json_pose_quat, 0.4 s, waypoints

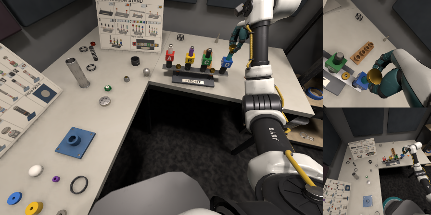R 570 -535 217, 2 0 -100, 93 -36 2, 34, tips 15 21 124, 23 70 126, 6 70 125, -10 43 56, -22 42 51. Base. Head -18 48. Camera 120 -29 542, 55 -20 -81, -31 -95 3
{"arm": {"position": [0.570, -0.535, 0.217], "rotation": [0.006, 0.826, 0.564, 0.006], "gripper": 0.034, "thumb": [0.015, 0.021, 0.124], "index": [0.023, 0.070, 0.126], "middle": [0.006, 0.070, 0.125], "ring": [-0.010, 0.043, 0.056], "little": [-0.022, 0.042, 0.051]}, "base": [0.000, 0.000, 0.000], "head": [-0.315, 0.839]}

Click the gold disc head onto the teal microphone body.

{"arm": {"position": [0.570, -0.535, 0.197], "rotation": [0.005, 0.826, 0.564, 0.005], "gripper": 0.019, "thumb": [0.017, 0.046, 0.117], "index": [0.022, 0.056, 0.122], "middle": [0.006, 0.058, 0.121]}}
